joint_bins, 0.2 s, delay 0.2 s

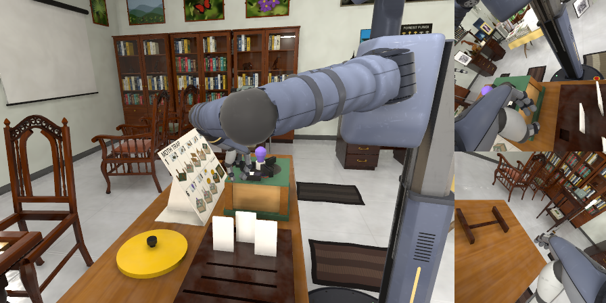R joints 114 87 -124 132 -132 86 -78, 420 -414 241, 4 3 -100, 63 -78 0, 96, tips 14 -27 114, 21 121 115, 4 122 115, -12 122 112, -28 115 94. L joints 78 50 -91 102 117 -76 -85, 418 163 182, 1 0 -100, 64 77 0, 19, tips 15 -30 125, 24 -64 125, 6 -64 125, -10 -40 66, -21 -39 60. Torso joints 740. Base. Camera 167 881 501, 35 -89 -30, -93 -36 -2

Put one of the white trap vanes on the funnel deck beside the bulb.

129 128 129 129 129 129 127 255 128 128 128 128 128 128 128 128 128 128 128 128 128 128 128 130 144 119 134 129 147 138 50 128 128 128 128 128 128 128 128 128 128 128 128 128 128 128 126 128 128 128
